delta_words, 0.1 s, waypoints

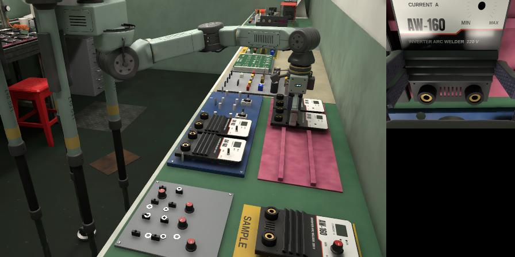R 326 435 952, 1 100 0, -29 0 -96, 111. Base. Camera 1264, 0 45 89, 100 0 0

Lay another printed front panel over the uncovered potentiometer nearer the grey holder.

R left 3 up 42 away 1 cw 1 close 11 B500500500
